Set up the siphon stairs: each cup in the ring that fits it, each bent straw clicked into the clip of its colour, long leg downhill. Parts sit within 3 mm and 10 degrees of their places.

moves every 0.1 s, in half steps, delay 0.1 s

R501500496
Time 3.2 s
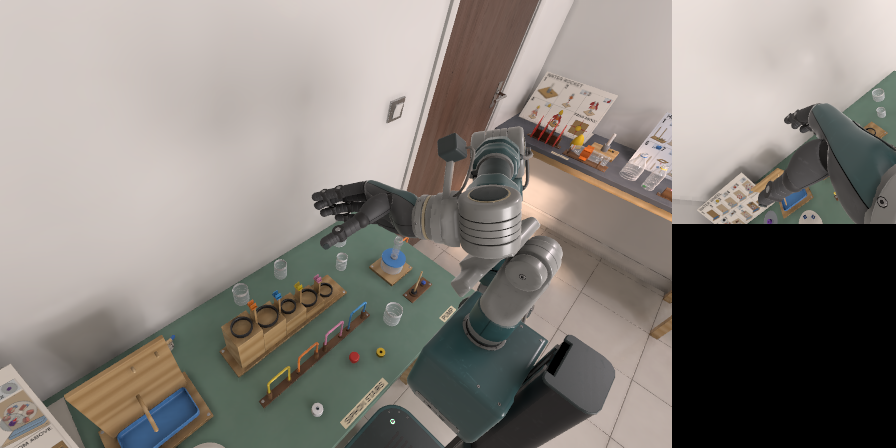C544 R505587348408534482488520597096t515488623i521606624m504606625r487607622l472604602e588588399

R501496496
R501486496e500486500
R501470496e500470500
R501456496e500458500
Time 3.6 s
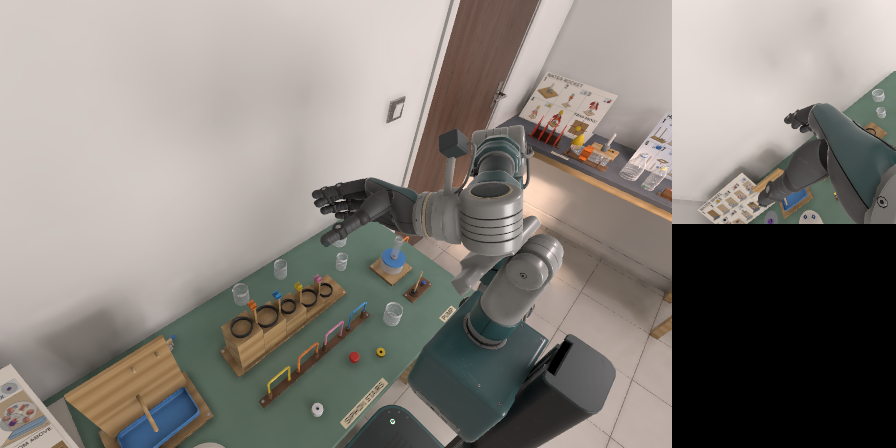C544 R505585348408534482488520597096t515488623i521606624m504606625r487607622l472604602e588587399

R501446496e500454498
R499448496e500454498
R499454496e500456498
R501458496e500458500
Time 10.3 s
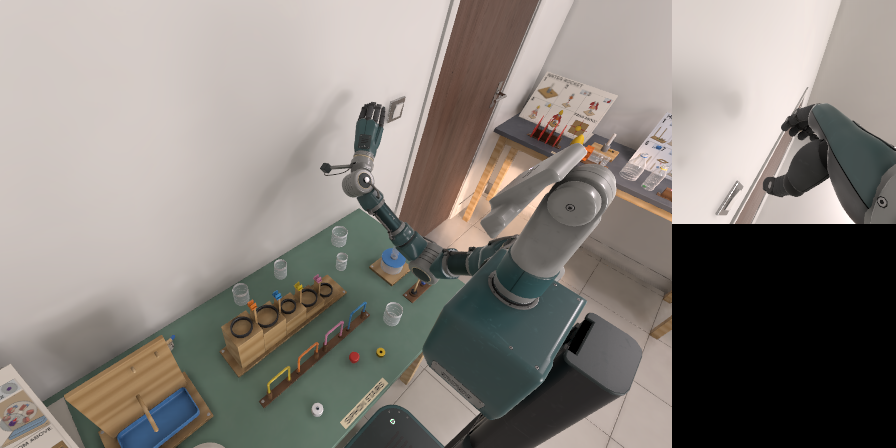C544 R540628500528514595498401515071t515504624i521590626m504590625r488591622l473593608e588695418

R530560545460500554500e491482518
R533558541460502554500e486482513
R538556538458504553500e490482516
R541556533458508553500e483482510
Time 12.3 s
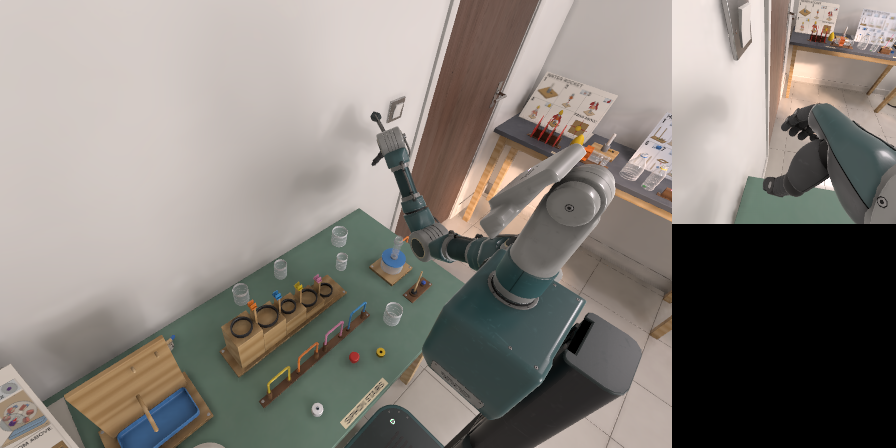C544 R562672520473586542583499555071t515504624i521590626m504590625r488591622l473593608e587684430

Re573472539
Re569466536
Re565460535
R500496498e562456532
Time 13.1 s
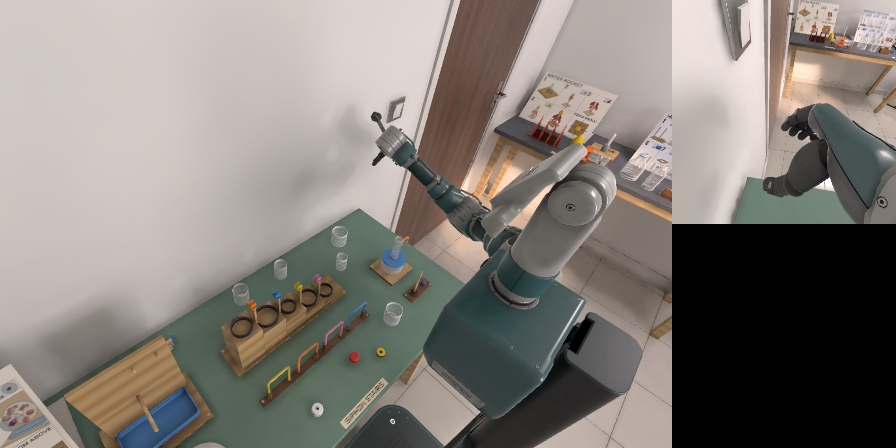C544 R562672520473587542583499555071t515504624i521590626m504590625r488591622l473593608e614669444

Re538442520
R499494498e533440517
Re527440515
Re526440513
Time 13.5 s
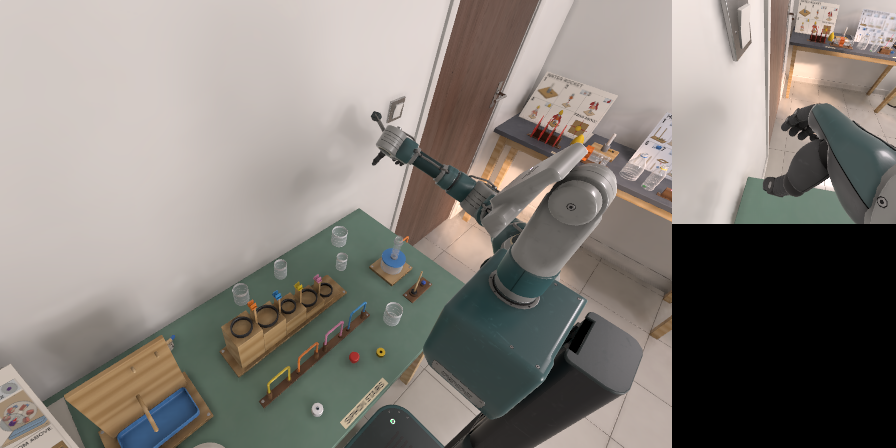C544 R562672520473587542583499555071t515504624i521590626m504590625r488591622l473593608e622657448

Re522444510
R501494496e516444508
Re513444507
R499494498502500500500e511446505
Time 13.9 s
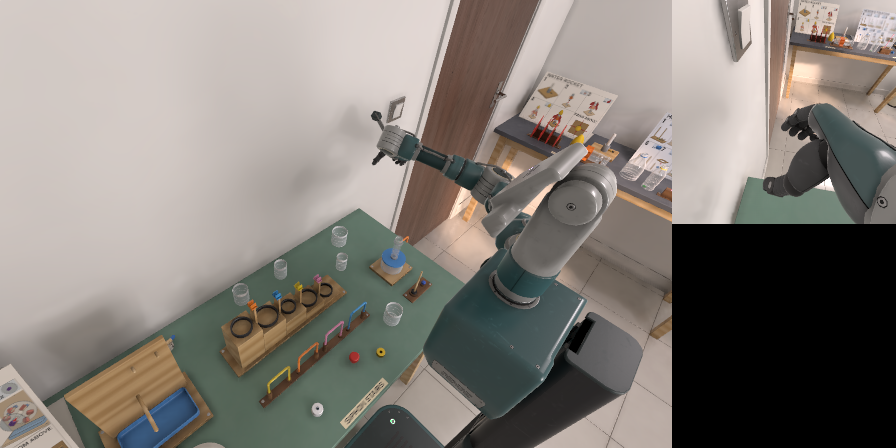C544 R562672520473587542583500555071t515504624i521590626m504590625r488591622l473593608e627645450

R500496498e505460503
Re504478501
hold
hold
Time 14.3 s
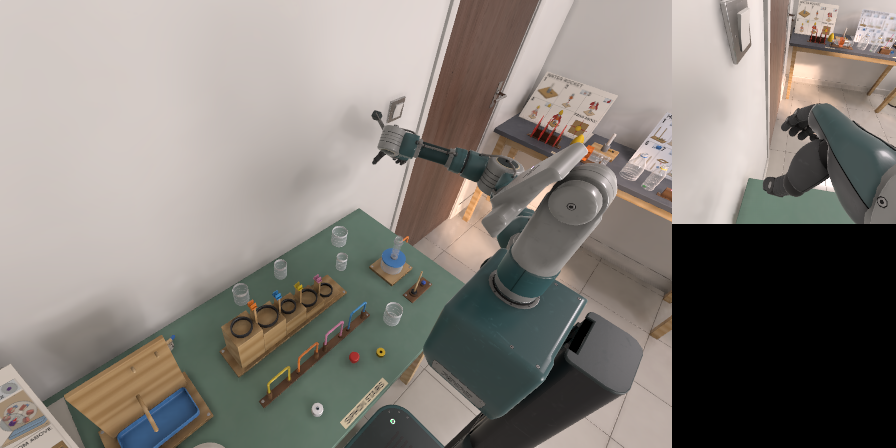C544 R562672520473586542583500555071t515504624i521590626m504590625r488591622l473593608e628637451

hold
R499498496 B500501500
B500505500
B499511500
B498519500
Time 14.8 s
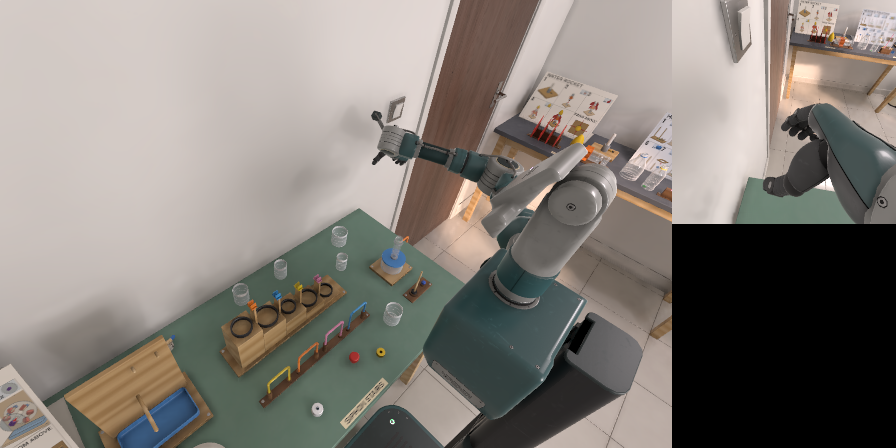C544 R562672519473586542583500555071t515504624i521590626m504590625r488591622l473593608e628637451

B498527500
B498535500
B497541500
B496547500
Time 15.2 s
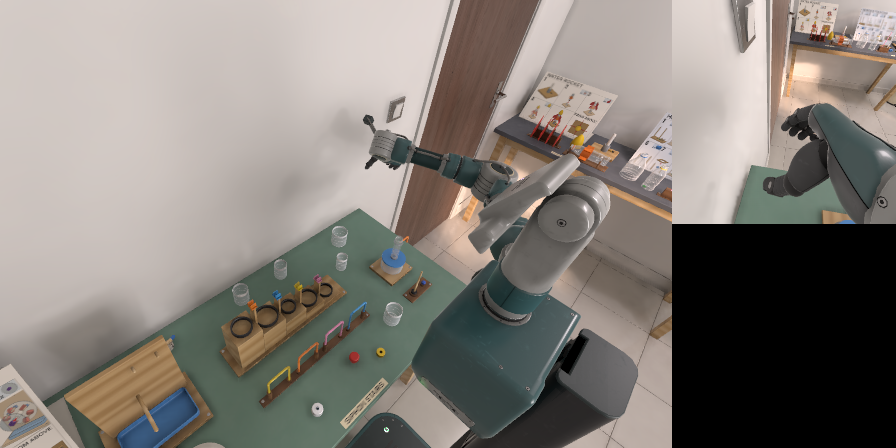C544 R554672510473586542583500555071t515504624i521590626m504590625r488591622l473593608e621637443

B496552500
B496558500
B495563500
B495567500
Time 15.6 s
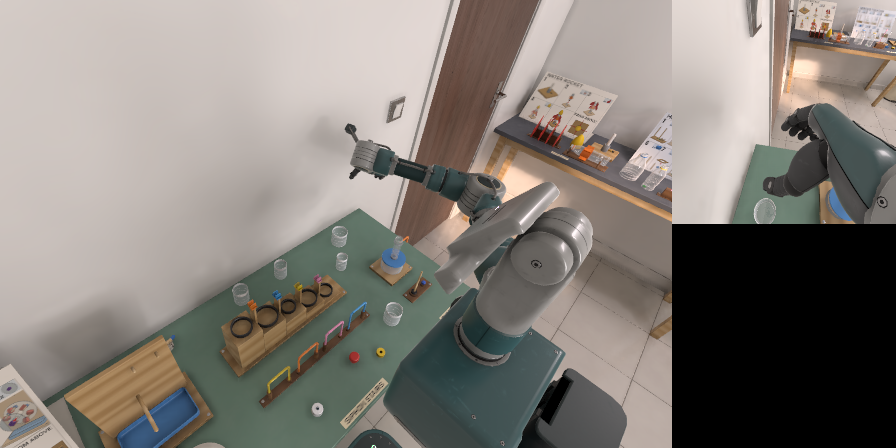C544 R539672494473586542583500555071t515504624i521590626m504590625r488591622l473593608e607637427

B495570500
B495572500
B494574500
B494575500
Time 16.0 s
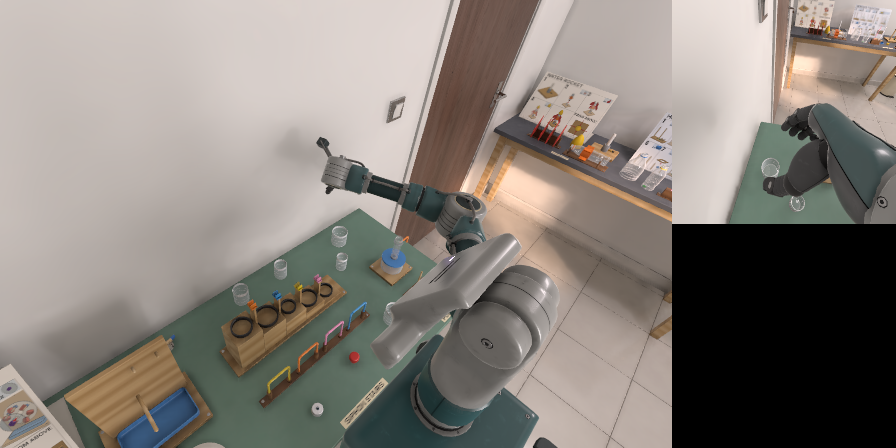C544 R519672472473586542583500555071t515504624i521590626m504590625r488591622l473593608e588637406

B495576500
B495576500
B495575500
B494572500
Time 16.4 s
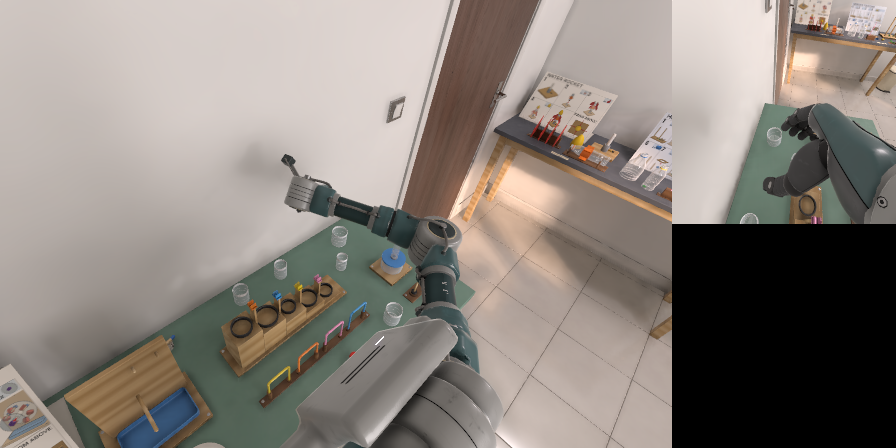C544 R498672448473586542583500555071t515504624i521590626m504590625r488591622l473593608e567637383

B494569500
B495566500
B496563500
B496558500
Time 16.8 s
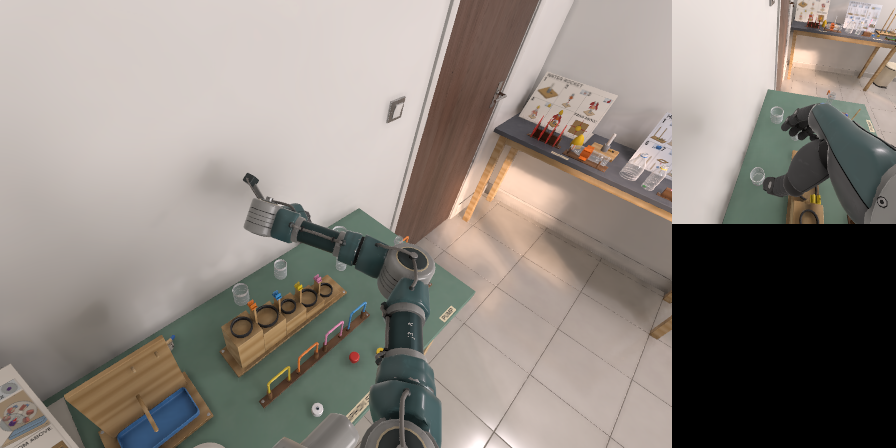C544 R479672427473586542583500555071t515504624i521590626m504590625r488591622l473593608e548637361

B496553500
B496547500
B497540499
B498533499
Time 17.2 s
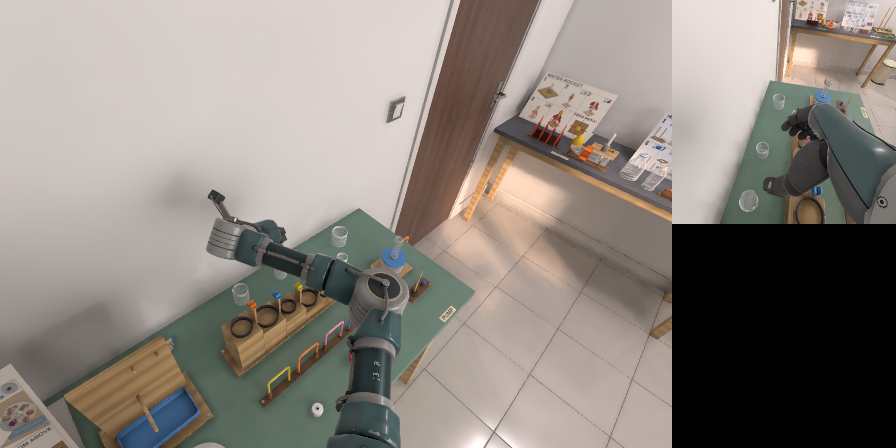C544 R465672411473586542583499555071t515504624i521590626m504590625r488591622l473593608e532637344

B498526500
B498520500
B499512500
hold
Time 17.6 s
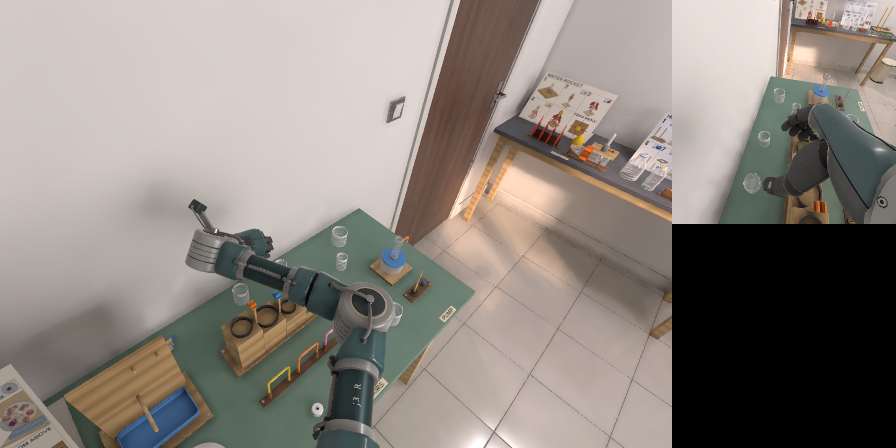C544 R458672404473586542583500555071t515504624i521590626m504590625r488591622l473593608e525637335

hold
hold
hold
hold
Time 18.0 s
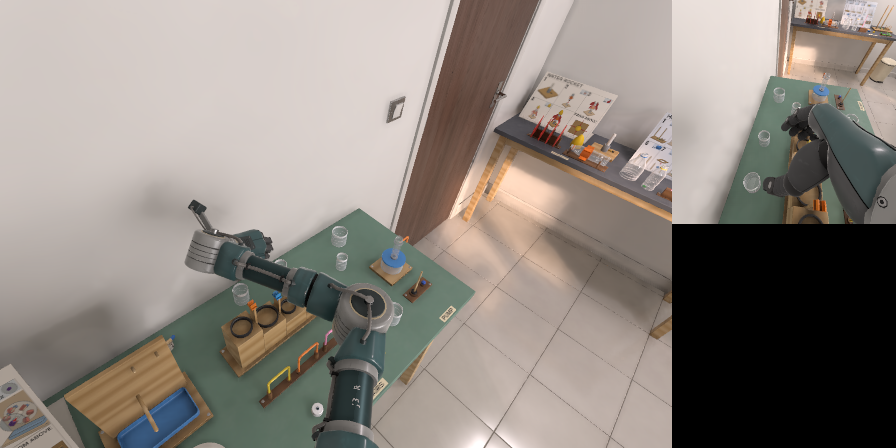C544 R458672404473587542584500555071t515504624i521590626m504590625r488591622l473593608e524637335

hold
hold
hold
R499502498
R493524504
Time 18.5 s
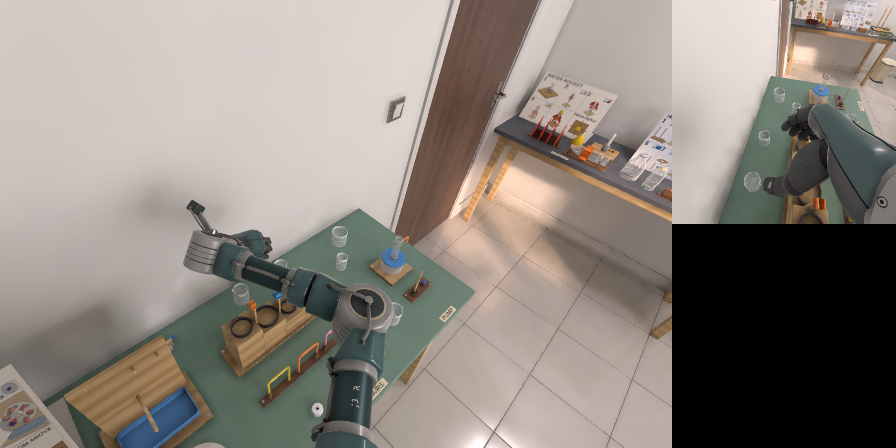C544 R458672403473586542583500555071t515504624i521590626m504590625r488591622l473593608e524637335

R487552511
R483580518
R482594520
R483600518e467534500
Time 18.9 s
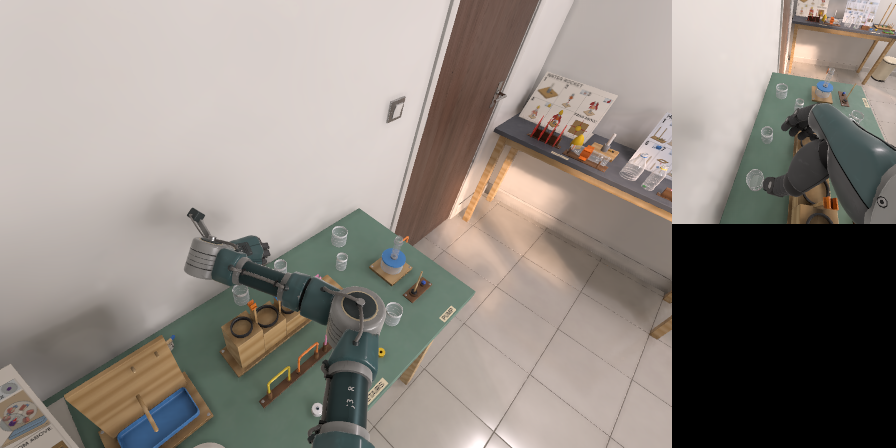C544 R456681406473587542584500555071t515504624i521590626m504590625r488591622l473593608e521641335

R483602516
R483600516
R484600515
R486596513
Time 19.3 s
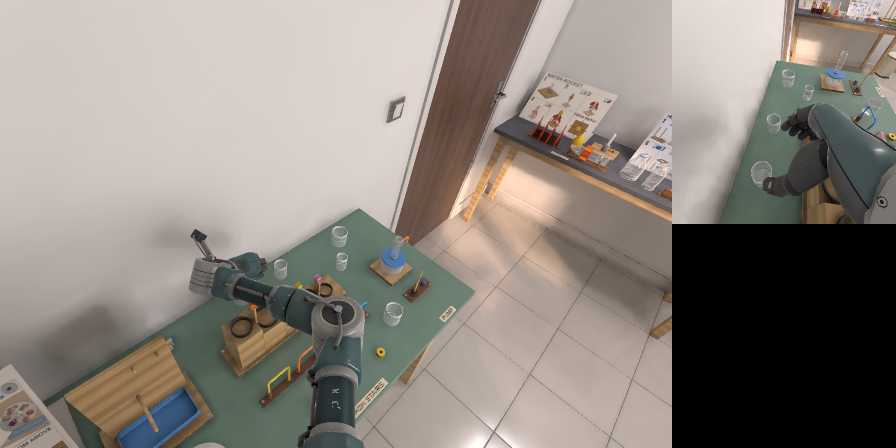C544 R452703411473587542583499555071t515504624i521590626m504590625r488591622l473593608e513649334

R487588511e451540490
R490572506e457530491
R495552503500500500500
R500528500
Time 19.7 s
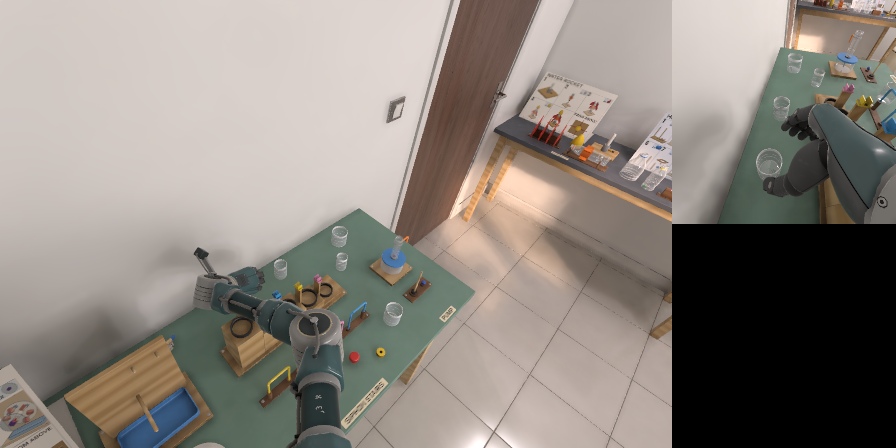C544 R449721414473587542583499555071t515504624i521590626m504590625r488591622l473593608e505656332

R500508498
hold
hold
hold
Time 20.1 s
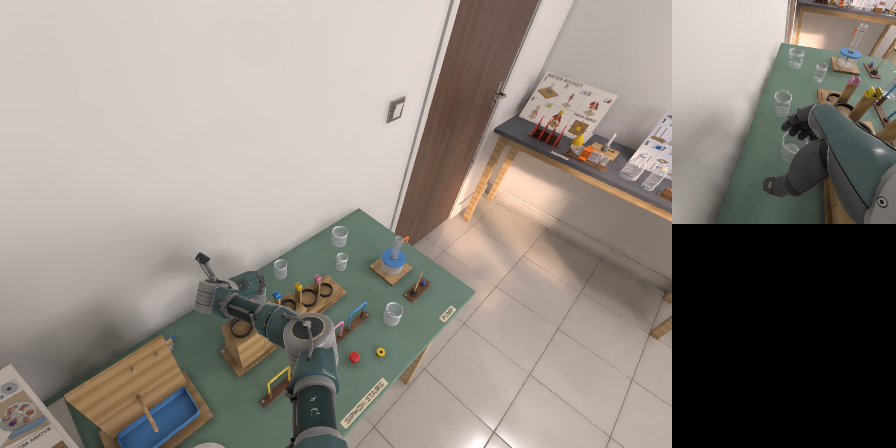C544 R449725414473587542583500555071t515504624i521590626m504590625r488591622l473593608e503658332

R499468496500494500500
R498438491502484500500
R497422487501476502500
R494426482501468502500
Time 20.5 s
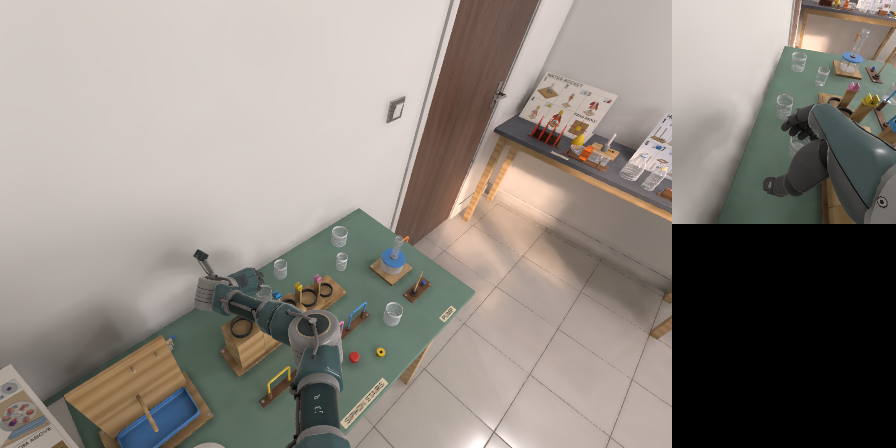C544 R448719414471586541581499559071t515504624i521590626m504590625r488591622l473593608e507656333

R489428479501464502500e556462506
R485432476502462500500
R483436471502462500500
R480436466501462502500
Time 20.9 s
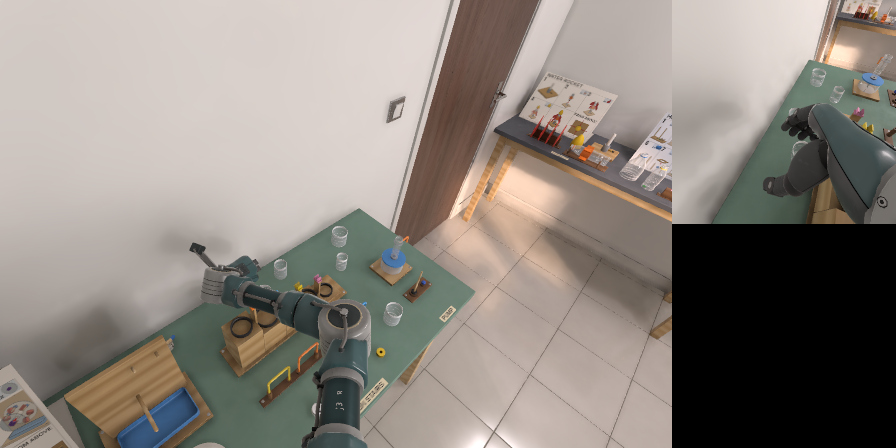C544 R446704409460586532561499579071t515504624i521590626m504590625r488591622l473593608e522647334

R479438462500462502500
R477444459500462502500
R473446458501462502500
R472448456501462502500
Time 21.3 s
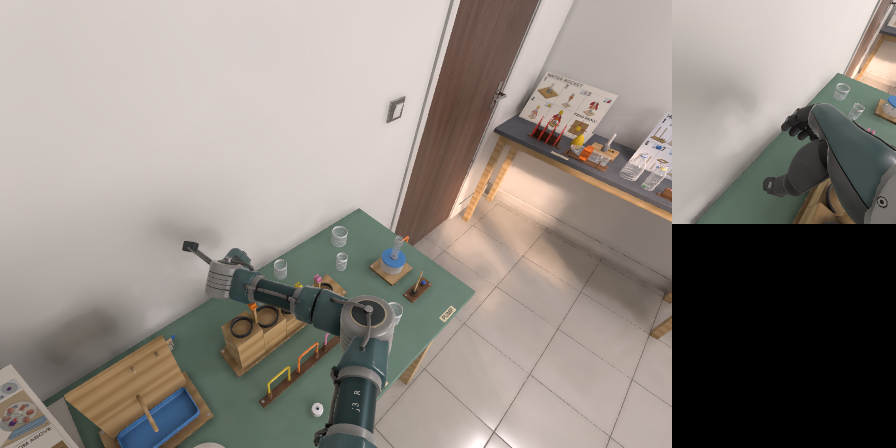C544 R442693402453585522541500591071t515504624i521590626m504590625r488591622l473593608e528643333

R471450453501462502500
R469452451500462502500
R468456449500462502500e515478498
R468458449500462502500
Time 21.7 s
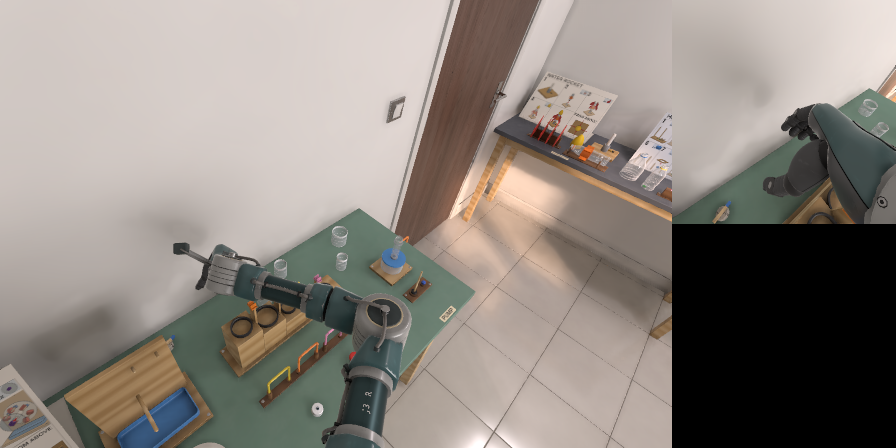C544 R435683393447584509515500599071t515504624i521590626m504590625r488591622l473593608e533640332

R468460449501462502500
R466462448500462502500
R464466446500462502500
R464466446500462502500
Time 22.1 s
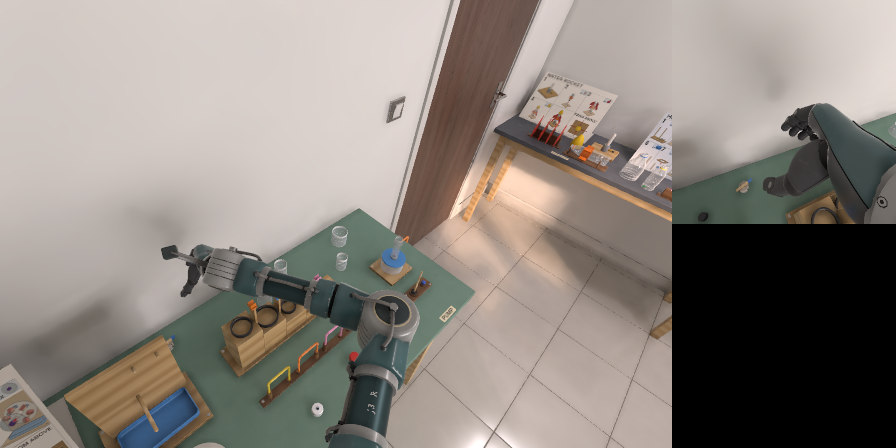C544 R428675382446584494488500599071t515504624i521590626m504590625r488591622l473593608e535637332

R465468444500462502500
R463470443500462502500
R461472443500462502500
R461474443500462502500
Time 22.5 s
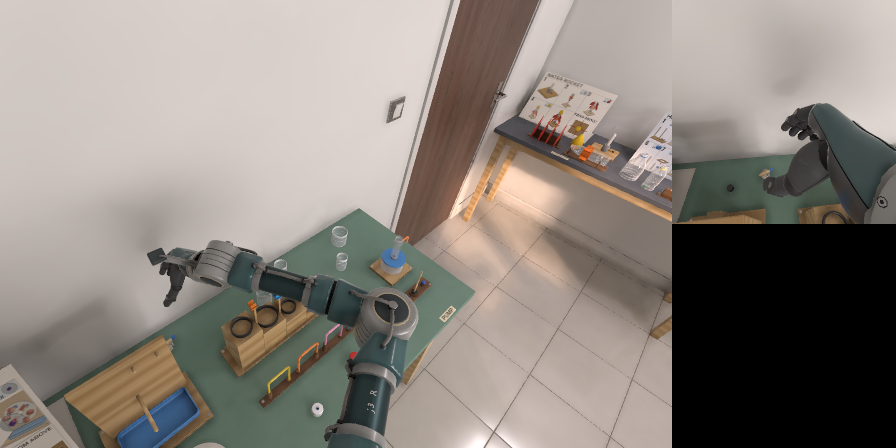C544 R421669371449583479462500592071t515504624i521590626m504590625r488591622l473593608e533636332

R461476443500464502500
R461478441500464502500e473494508
R461480441500462502500
R460482438500462502500
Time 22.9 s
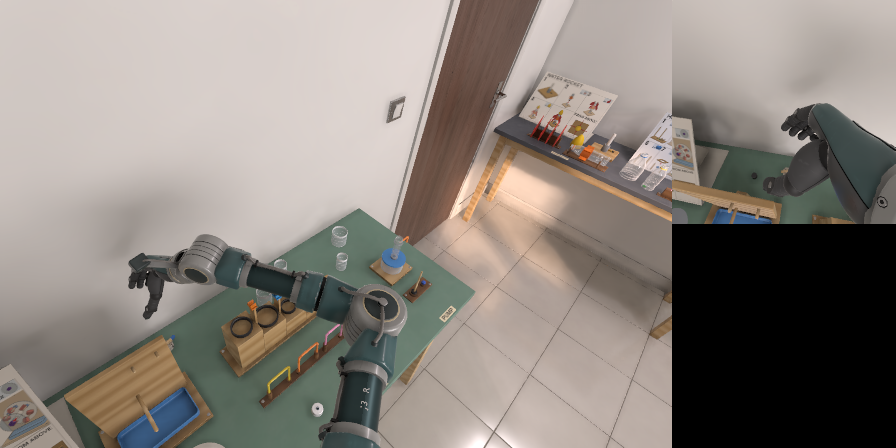C544 R413664359455583466439500579071t515504624i521590626m504590625r488591622l473593608e528635334

R460486438498466501500
R460492438498472501500
R465500444500482500500
R472508454
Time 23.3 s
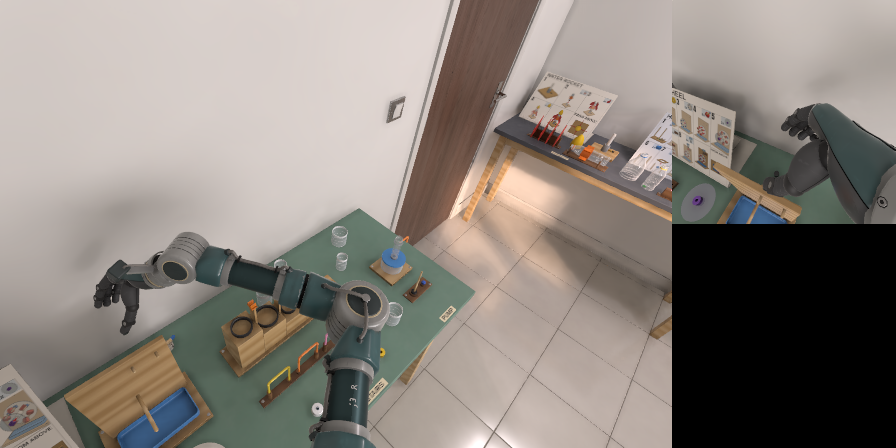C544 R404661345465582454420499561071t515504624i521590626m504590625r488591622l473593608e519636335

R485506471
R495502486
hold
hold
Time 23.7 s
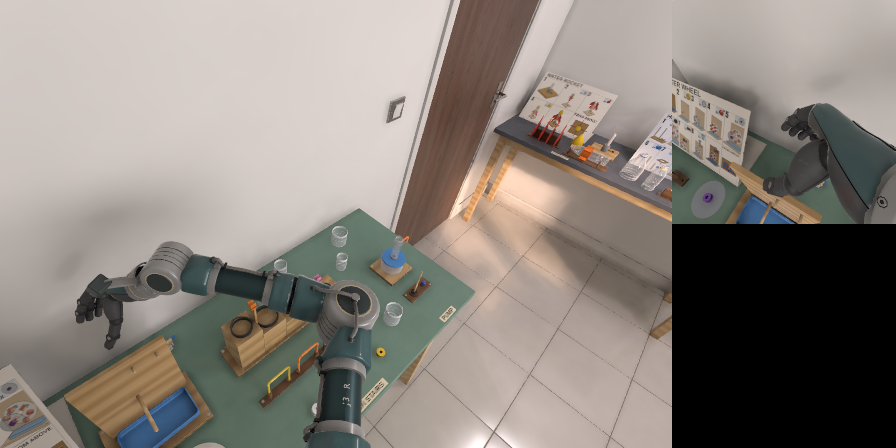C544 R401662340466582454420500559071t515504624i521590626m504590625r488591622l473593608e518636336

hold
hold
R499500498
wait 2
R501500496
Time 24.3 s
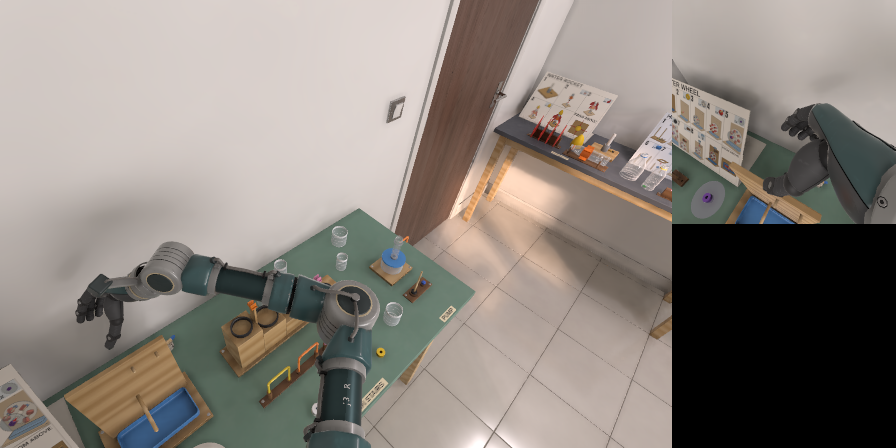C544 R401663341466582454420500559071t515504624i521590626m504590625r488591622l473593608e518636336

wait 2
B500499500
B500496500
B499491500
B499486500
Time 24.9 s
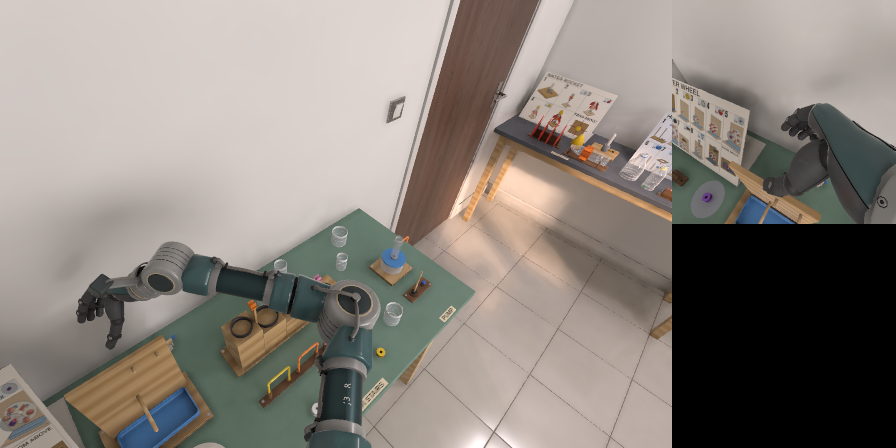C544 R402663341466582454420500559071t515504624i521590626m504590625r488591622l473593608e518636336

B498481500
B498477500
B497473500
B497469500
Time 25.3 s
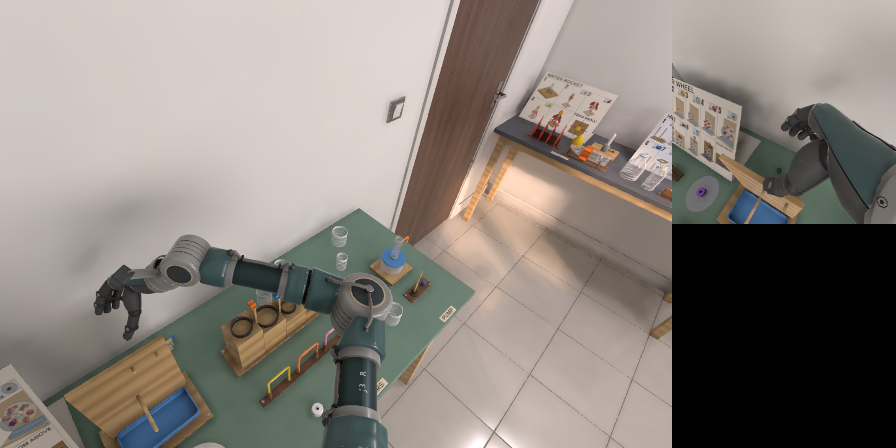C544 R409663346466582454420500560071t515504624i521590626m504590625r488591622l473593608e524636340

B496465500
B496462501
B496458501
B496455500
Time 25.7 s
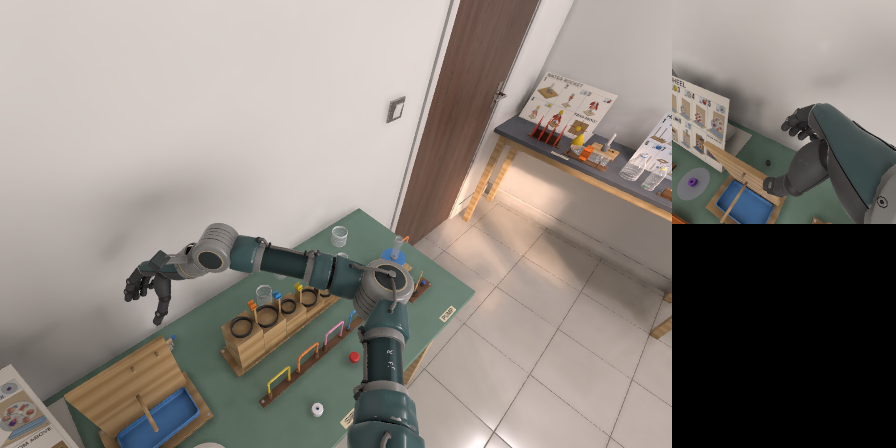C544 R420663355466582454420500559071t515504624i521590626m504590625r488591622l473593608e535636349

B496452500
B496450500
B495448501
B495446500
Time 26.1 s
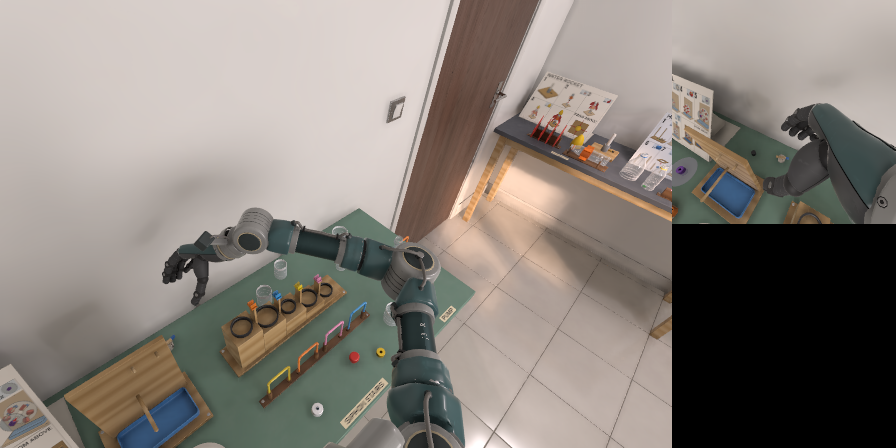C544 R436663368466582454420500559071t515504624i521590626m504590625r488591622l473593608e550636361

B495445500
B495444500
B494444501
B494443501
